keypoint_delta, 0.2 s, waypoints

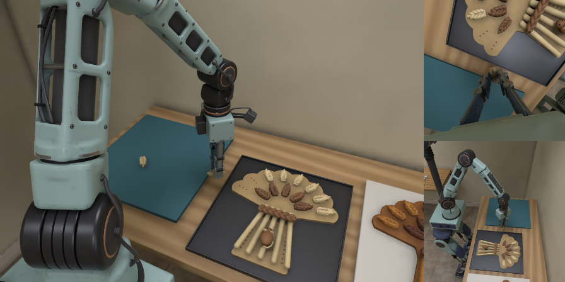R 7 585 656, 0 100 0, 23 0 -97, 21. Base. Camera 674, -1 60 80, 100 1 0

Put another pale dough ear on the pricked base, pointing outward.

R570510519536500499464500505 B500500500
